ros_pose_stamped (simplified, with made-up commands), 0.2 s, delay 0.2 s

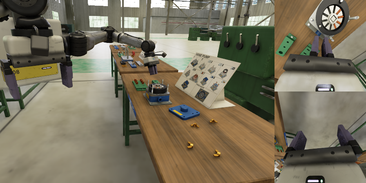R 519 -77 1131, 0 0 -100, 0 -100 0, 94. L 216 658 976, 35 -1 -94, 0 -100 1, 13. Camera 911 -175 1256, -66 66 -36, 70 72 2
right_pose: {position: {x: 0.5191, y: -0.0774, z: 1.1310}, orientation: {x: -1.000, y: 0.000, z: 0.000, w: 0.000}}
right_gripper: {position: 0.0940}
left_pose: {position: {x: 0.2164, y: 0.6579, z: 0.9763}, orientation: {x: 0.985, y: -0.001, z: 0.175, w: 0.005}}
left_gripper: {position: 0.0129}

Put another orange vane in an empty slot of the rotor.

right_pose: {position: {x: 0.5192, y: -0.0773, z: 1.1313}, orientation: {x: -1.000, y: 0.001, z: 0.000, w: 0.000}}
left_pose: {position: {x: 0.1193, y: 0.7093, z: 0.9650}, orientation: {x: 0.946, y: 0.275, z: 0.166, w: -0.047}}
